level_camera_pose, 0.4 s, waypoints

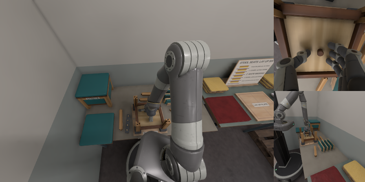R 114 847 337, 0 100 7, -9 -7 99, 60, tips 0 -41 175, 30 35 178, 0 43 178, -30 35 178. Base. Head 19 55. Camera 962, 0 82 58, 100 0 0
R528712334500600507491493599060t500500500i500500500m500500500r500500500 B500500500 E500500

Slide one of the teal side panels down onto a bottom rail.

R531697334500600507491493599057t500499500i500504500m500497500r500504500
